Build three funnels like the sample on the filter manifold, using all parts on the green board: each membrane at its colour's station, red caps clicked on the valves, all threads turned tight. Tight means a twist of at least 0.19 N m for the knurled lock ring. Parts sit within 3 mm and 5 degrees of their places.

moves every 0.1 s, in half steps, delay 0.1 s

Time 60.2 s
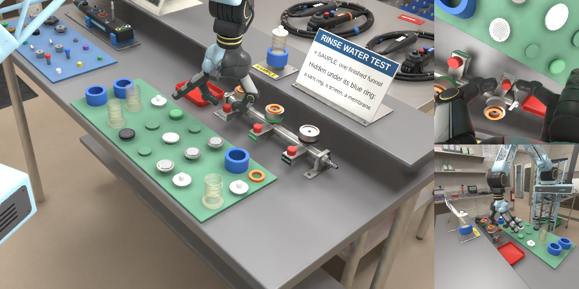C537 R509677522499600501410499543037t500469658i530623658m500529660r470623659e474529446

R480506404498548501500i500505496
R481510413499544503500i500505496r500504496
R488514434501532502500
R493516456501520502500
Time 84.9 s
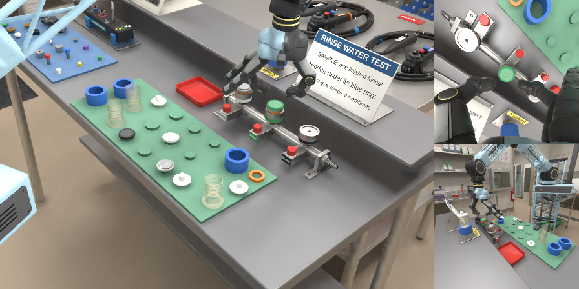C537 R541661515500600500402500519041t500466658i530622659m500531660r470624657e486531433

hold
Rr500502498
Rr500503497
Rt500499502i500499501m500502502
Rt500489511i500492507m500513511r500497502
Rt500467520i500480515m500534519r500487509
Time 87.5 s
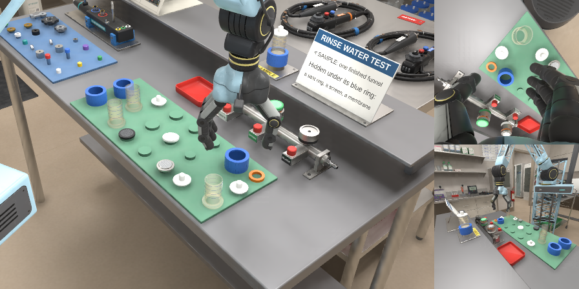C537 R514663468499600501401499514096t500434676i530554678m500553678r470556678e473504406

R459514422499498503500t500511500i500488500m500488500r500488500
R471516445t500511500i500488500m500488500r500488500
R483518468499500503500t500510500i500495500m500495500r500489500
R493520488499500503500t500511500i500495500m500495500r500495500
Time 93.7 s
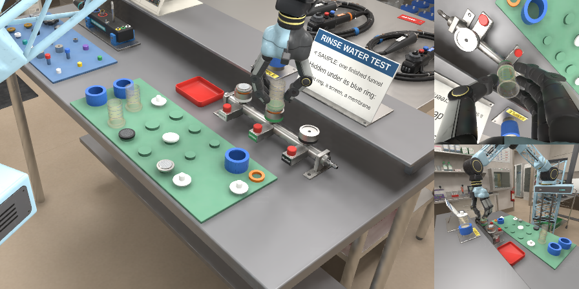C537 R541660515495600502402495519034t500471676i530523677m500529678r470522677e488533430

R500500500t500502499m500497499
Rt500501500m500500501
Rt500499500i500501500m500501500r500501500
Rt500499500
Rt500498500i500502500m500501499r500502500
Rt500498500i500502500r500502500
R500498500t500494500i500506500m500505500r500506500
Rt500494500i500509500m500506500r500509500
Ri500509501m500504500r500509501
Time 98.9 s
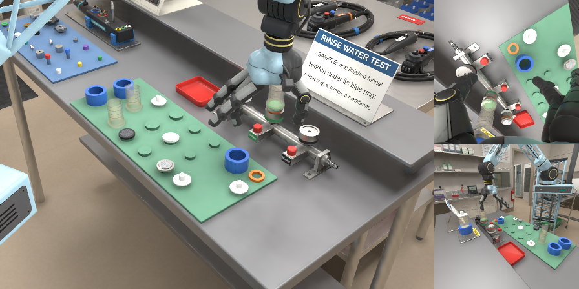C537 R532660483498600500402498482115t500427676i530624657m500565678r470625657e485517410

R484560445500482500500t500508499m500488500
R490556464500490500500t500508499m500488500
R494542485499496498500t500508499m500488498
R499528494t500509500m500488493
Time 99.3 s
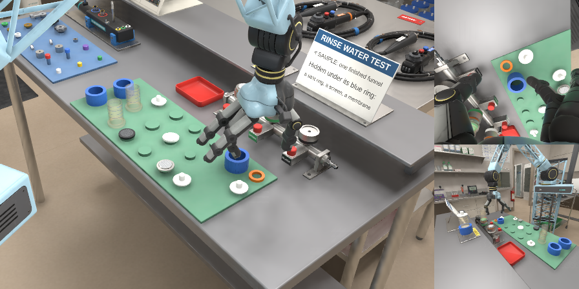C537 R529672473498600500404498471093t500436676i530624657m500552678r470625657e488518405

R499514498t500509500m500489488
Rt500510500m500489484
Rt500510500m500490488
Rt500510497m500490493
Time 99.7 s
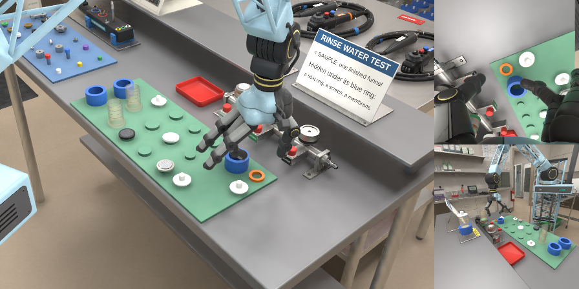C537 R529674472499600500404499471068t500445676i530624657m500536664r470625657e489519406

Rt500510492m500496498
Rt500511487m500496500
Rt500511484
Rt500510488
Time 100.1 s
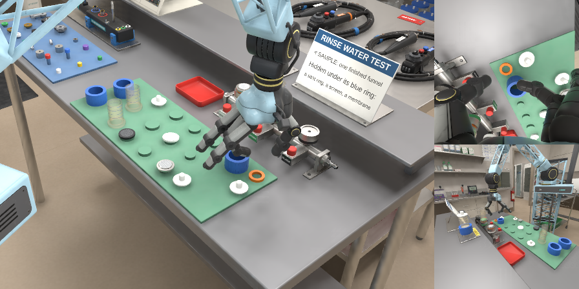C537 R529674472499600500404499471047t500459667i530624657m500529660r470625657e488519406

Rt500509494
Rt500498505i500499501m500497499r500499502
Rt500497505i500496503m500495498r500496504
Rt500497500i500501500m500501500r500500501
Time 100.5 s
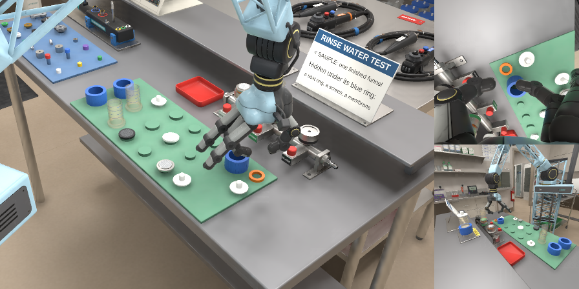C537 R529674472499600500404499471038t500466660i530624657m500527660r470625657e488519406

Rt500503497m500502501
Ri500502499m500503501r500502498
Rt500503498
Rt500503499
Rt500503499
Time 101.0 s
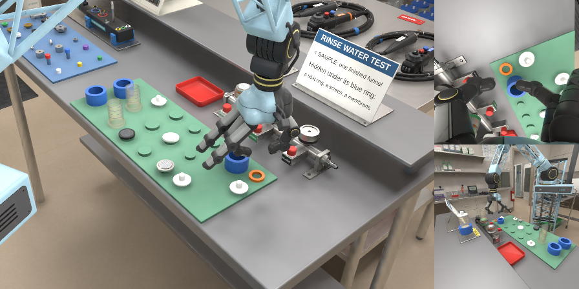C537 R529674472499600500404499471038t500467658i530625657m500528660r470624657e488519406

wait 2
R500514500t500501500
R501530502
R501552502
R500564500
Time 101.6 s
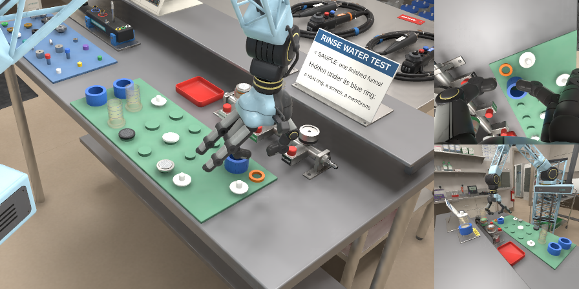C537 R529677472499600500404499471035t500469658i530625657m500528660r470625657e490521407

R499562498
R500546500
R501526502
R500516500t500502500m500498500
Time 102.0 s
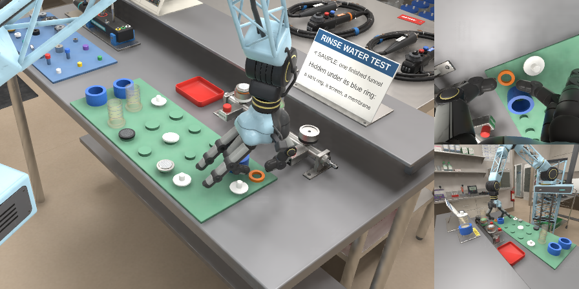C537 R529689473498600500404499471035t500469658i530625657m500528660r470625657e494528411

Rt500505500m500495500
R500504500t500508500m500491500
R500500500t500510500m500495500
Rt500499500m500499500
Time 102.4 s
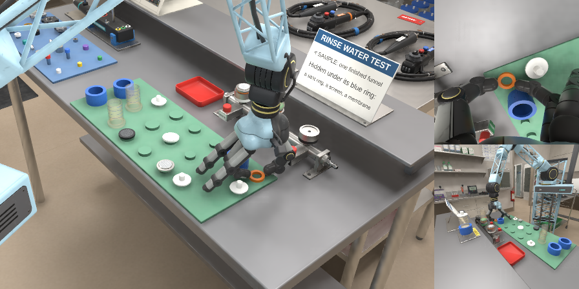C537 R529691473499600500404499471029t500473658i530625657m500525660r470625657e494529412

Rt500500498i500498501m500496498r500498502
Rt500500497i500494505m500493496r500493506
Ri500492506m500494497
R500494500t500503498i500492506m500494498r500492506
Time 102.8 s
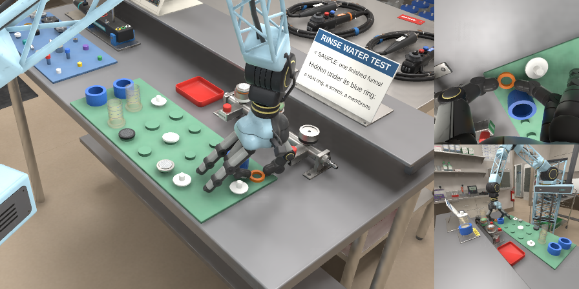C537 R529691473499600500404499471028t500472658i530622659m500524660r470623659e494529412

R500486500i500492506m500495499r500492506
R500466500i500492505r500492506
R504442503i500492505r500492505
R515424510500506500500i500492505m500495498r500492505
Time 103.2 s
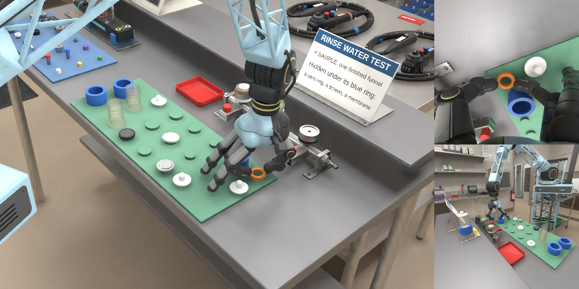C537 R529688473499600500404499471028t500472658i530613666m500523660r470613666e493527411

R532416522500512500500i500493504r500492505
R555422534500522500500i500494504r500492504
R576434548500530500500i500494503r500494503
R590450558500536500500
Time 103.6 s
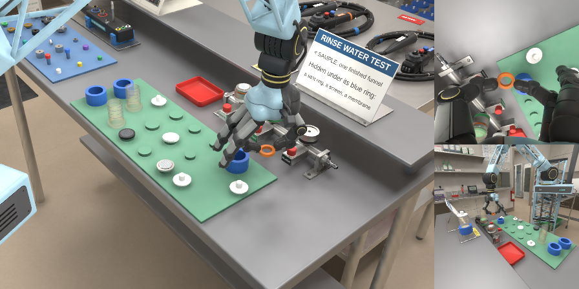C537 R535672476500600500402500479028t500472658i530604671m500523660r470604672e490521408

R595464563500538500500
R585480557500534500500
R566496544500528500500
R546510530500518500500
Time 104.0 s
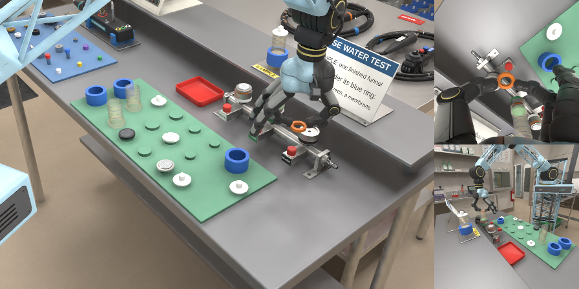C537 R553664487499600500400499504028t500472658i530600673m500523660r470600673e493528414

R525518516501510497500
R510520506
R501514502
R500510500
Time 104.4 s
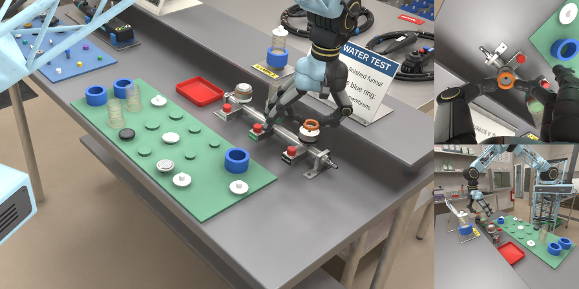C537 R559667492499600501401499513028t500472658i530600673m500523660r470600673e496535418

hold
hold
hold
hold
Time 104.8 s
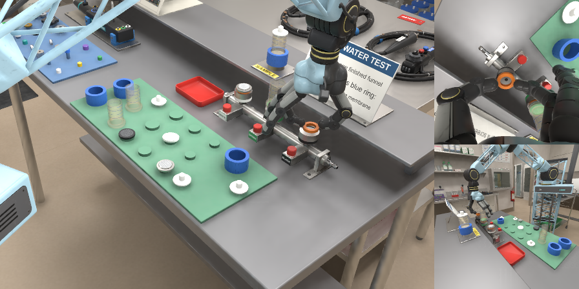C537 R559668492500600501401499513028t500472658i530600673m500523660r470600673e496535419

hold
R500504504501500502500
R499508507500500504500
R500512509500500504500
R500510509
R500510504501500502500
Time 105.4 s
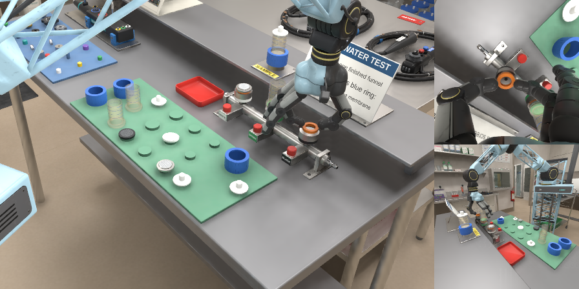C537 R559669493497600501401497513028t500472658i530600673m500523660r470600673e497537419

R499510503
R500510500
hold
R500502500
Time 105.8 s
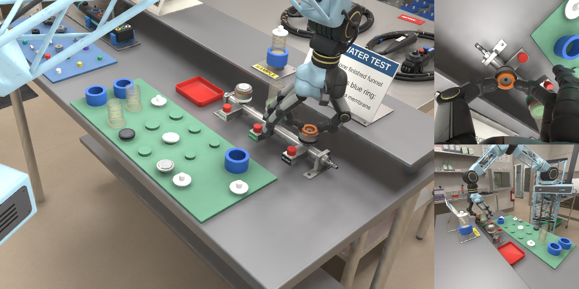C537 R559672493496600501401496513028t500472658i530600673m500523660r470600673e498539420

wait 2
R500500500t500502500m500497499
Rt500500501m500499500
Rt500499500m500501500
hold
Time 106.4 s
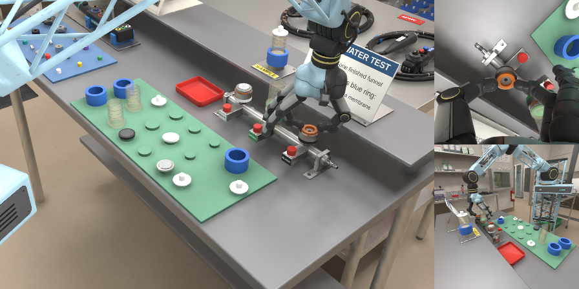C537 R559672494497600501401496513028t500472658i530600673m500523660r470600673e498539420

Rt500498500m500502500
Rt500498500m500502500
Rt500496500m500503500
R500498500t500498500m500501500
R500492500t500496500m500503500
R499484498t500496500i500511494m500505500r500511494
R489480497t500498500i500515491r500517489
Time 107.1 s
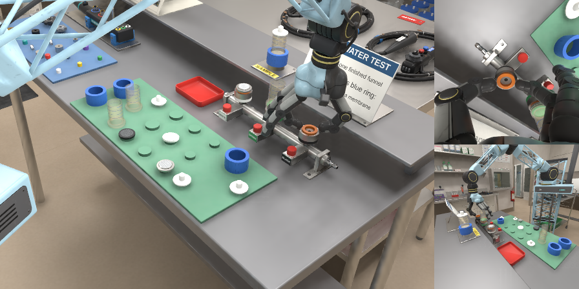C537 R559671493497600501401496513035t500468658i530600673m500527660r470600673e498539419

R477482494i500515490r500519488
R451486490i500513491r500514490
R425492483i500509493r500509493
R402498478i500506495
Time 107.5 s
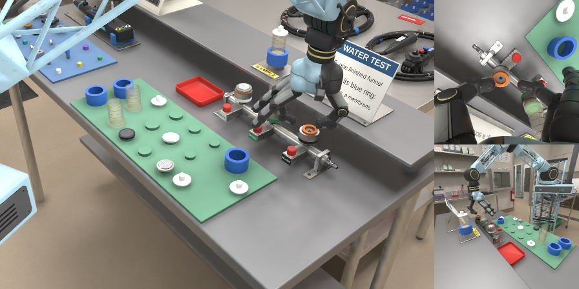C537 R555668493497600501401497513041t500466657i530616664m500531660r470620661e495534418

R389502475i500505496r500503497
R384506474
R383510472498500501500
R383514472i500501499r500504497
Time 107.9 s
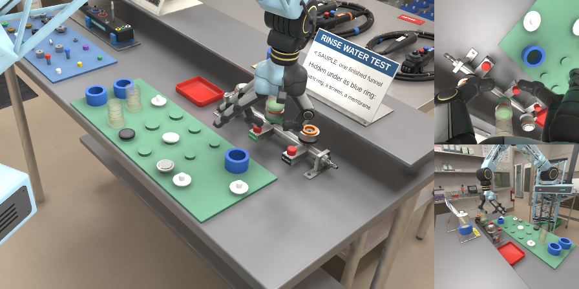C537 R534668488497600502401497513042t500466658i530624658m500531660r470622659e487521416

R383516472
R381518473r500502498
R383520472
R384522474
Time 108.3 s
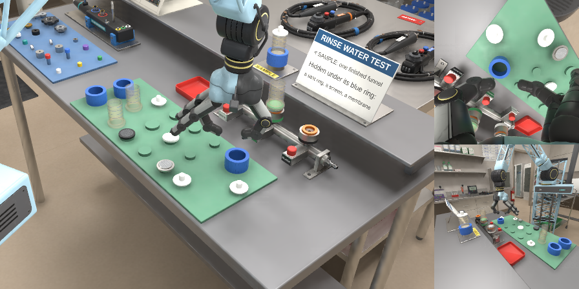C537 R510671483498600501401497513042t500466658i530624657m500531660r470625657e477512418

R386522473
R389522475
R402522478
R425524483499500498500
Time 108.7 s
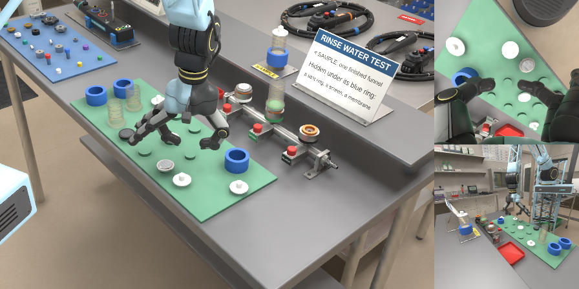C537 R487676478497600501401497513042t500466658i530625657m500531660r470625657e468507423

R451524490
R475520495
R492518498
R501512497
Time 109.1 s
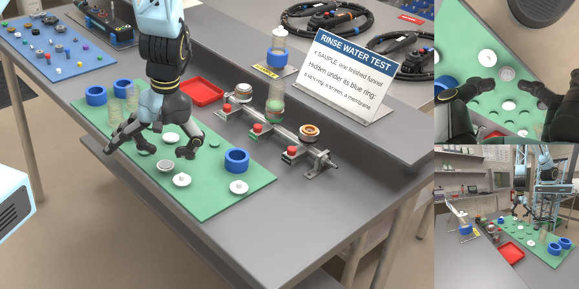C537 R476681476498600501401498513042t500466658i530625657m500531660r470625657e463506429

R500506500
hold
hold
R500510500
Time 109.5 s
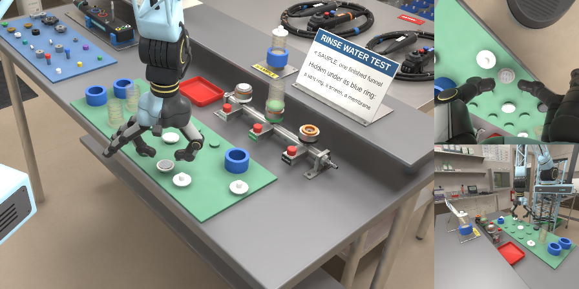C537 R476682476498600501401498513042t500466658i530625657m500531660r470625657e464507430

R500520500
R500528500
R500526500
R500520500
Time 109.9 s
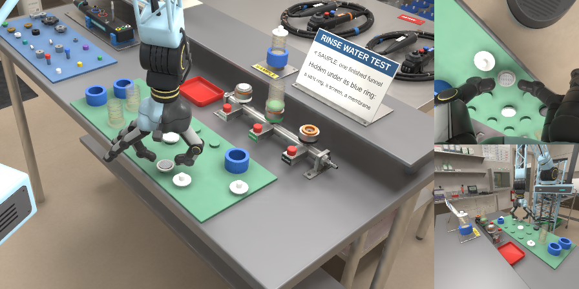C537 R476686476498600501401498513042t500466658i530625657m500531660r470625657e465510432

R500512500t500503500m500498499
R500506500500500500500t500506500m500494499
R500502500t500509501m500491500
Rt500511500m500489500
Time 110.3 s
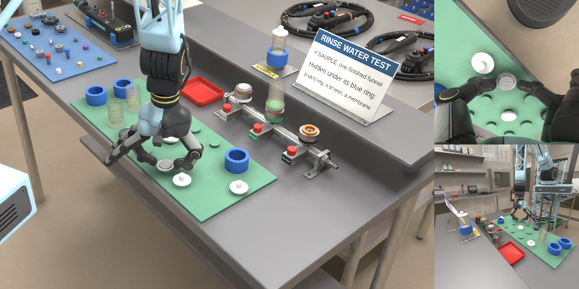C537 R476689476498600501401498513035t500470658i530625657m500528660r470625657e466512434

Rt500500499i500499501m500498499r500499501
Rt500501498i500496504m500496497r500493506
R500504500i500493506
Rt500503499i500492506m500494498r500493506
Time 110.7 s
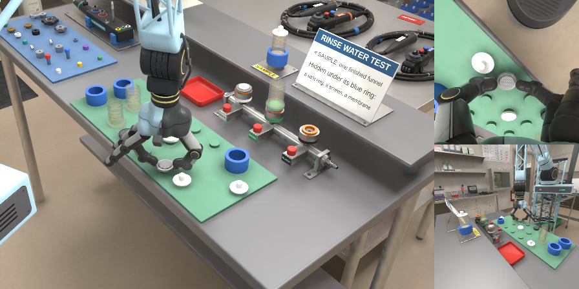C537 R476689476498600501401498513034t500470658i530623658m500527660r470621660e466512434

R500496500i500492506r500492506
R500486500t500503499i500492506r500492506
R505472502i500492505r500492506
R515458503t500504498i500492505r500493505
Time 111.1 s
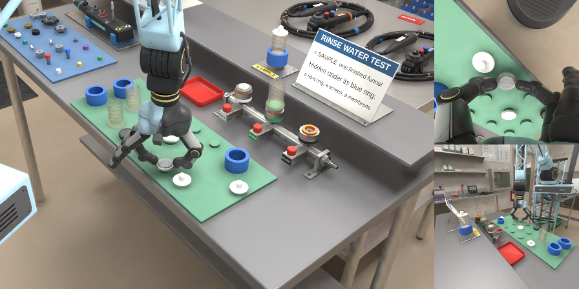C537 R476687476498600501401498513033t500470658i530613666m500527660r470612667e466511434

R532452505i500492505
R554452512i500494504r500499501
R576456519i500494504
R596460523
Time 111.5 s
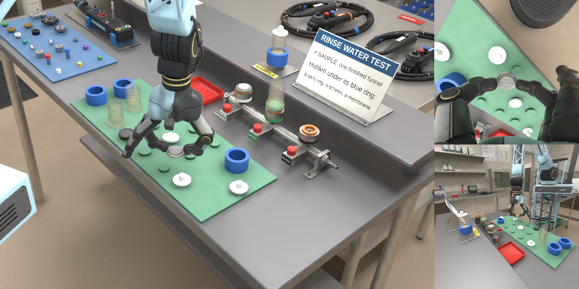C537 R483678477498600501401498513033t500470658i530604671m500527660r470608670e466507426

R611466525i500496502r500502498
R616468526
R616472526
R616474526r500497502
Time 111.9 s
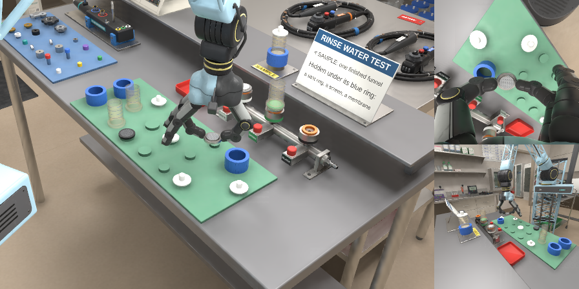C537 R505671482498600500401497513033t500470658i530600674m500527660r470609669e474510418

R616476526r500494504
R617478528
R617480528r500497501
R616484526
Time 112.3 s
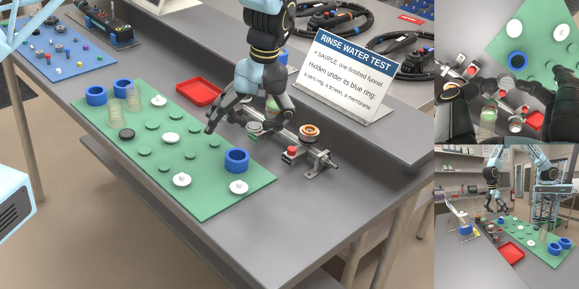C537 R529666487497600500401497513033t500470658i530599674m500527660r470605672e483517416

R612488527r500499500
R604492524r500496502
R588498521
R569502515
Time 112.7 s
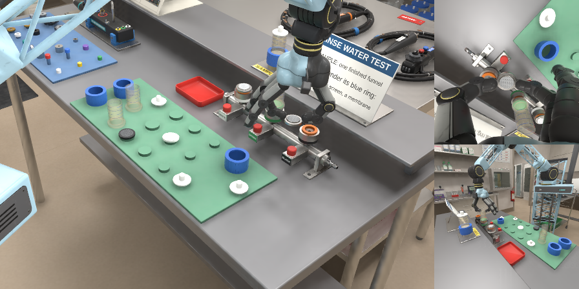C537 R551664492497600500401497513033t500470658i530599674m500527660r470602673e492528417

R545508512
R523512506
R508516502
R503512501
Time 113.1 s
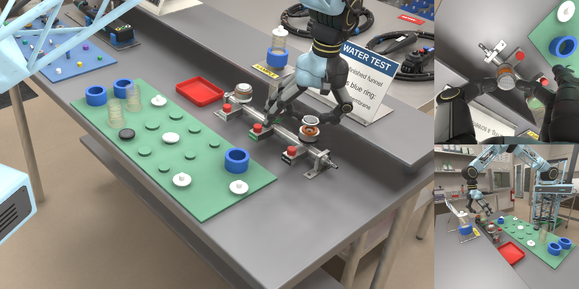C537 R559666493497600500401497513033t500470658i530599674m500527660r470600674e496536418

R500508500
hold
hold
hold
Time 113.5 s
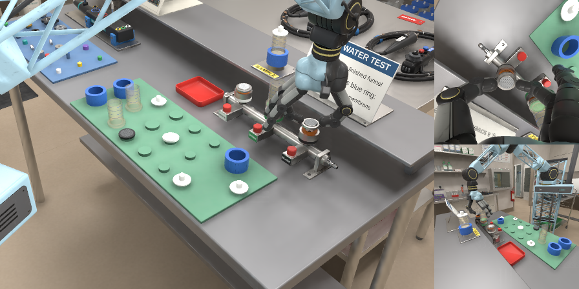C537 R560667493498600500401498513033t500470658i530599674m500527660r470600674e497537419

R500506500503500501500
R500512500
R499516498503500501500
R500512500
R500508500
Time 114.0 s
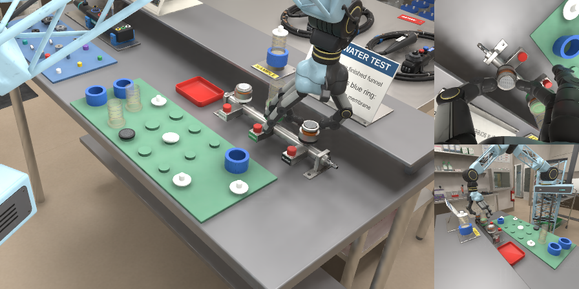C537 R560669493497600502401497513033t500470658i530599674m500527660r470600674e497537418

R500504500
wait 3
Rt500503499m500496498
Rt500501500m500499500
Rt500499500m500501500
hold
Rt500498500m500502500
Rt500498500
Rt500497500i500511494m500503500r500511494
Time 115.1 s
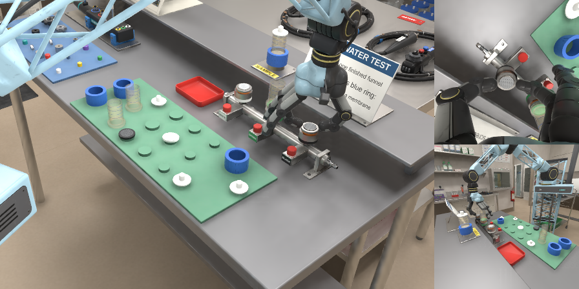C537 R559670493497600502401497513036t500469658i530599674m500528660r470600674e498538418

R500498500i500516490r500516490
R497492499i500516490r500516489
R494482501500498500500i500515489r500514490
R479472502500494500500i500511492r500510492
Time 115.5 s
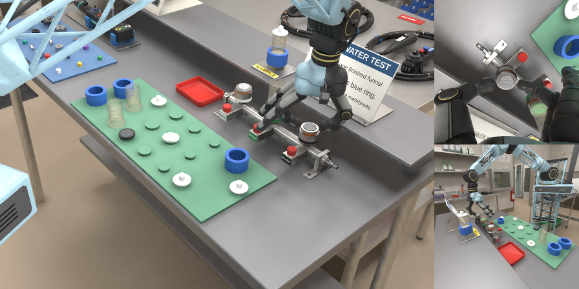C537 R559669493497600502401497513040t500467658i530615665m500531661r470615665e498538418

R462466505500492500500r500507494
R437470509500486500500i500504497
R415480511498482501500r500505496
R397492512498476501500r500505496
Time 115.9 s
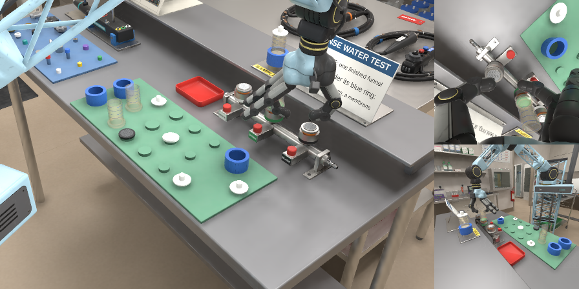C537 R550664495498600502400497505041t500467658i530624658m500531660r470620661e494531417

R387500513500472500500i500501499
R380510514500466500500
R380516514498464501500
R381522516498464501500
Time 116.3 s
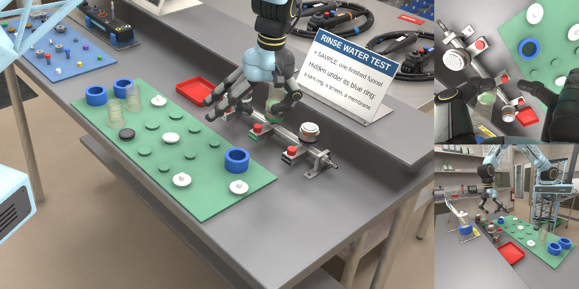C537 R528665498498600501401498485041t500467658i530623658m500531660r470624657e487522418

R381522516500464500500
R380524514500464500500
R380526514500464500500
R382530513498468501500
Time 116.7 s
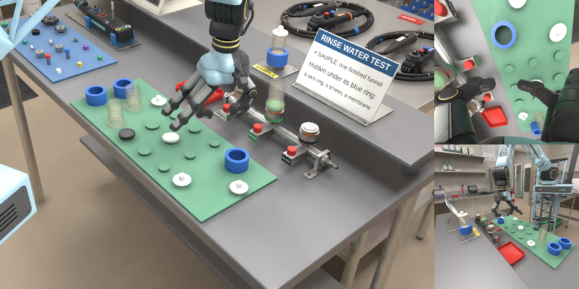C537 R504669501498600500408499460041t500467658i530623658m500531660r470625657e481518423

R387530513500472500500
R400530512500478500500
R419530509500482500500
R445528507498488501500
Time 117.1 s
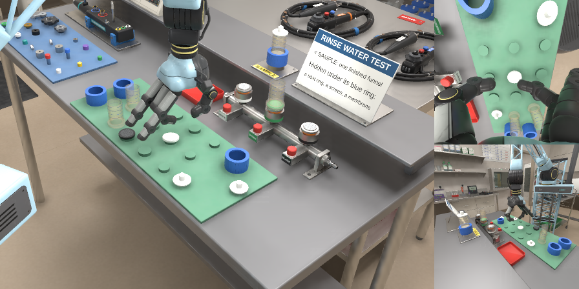C537 R483675504499600500417499444041t500467658i530623658m500531661r470625657e474517430

R466526504500492500500
R482520500
R493516499
R500510500
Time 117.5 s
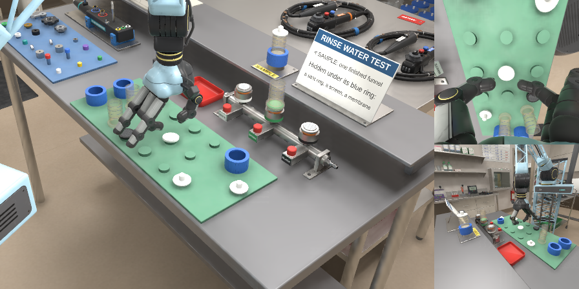C537 R476680505499600500420499440041t500467658i530623658m500531660r470625657e472518436

hold
R500500500
hold
hold
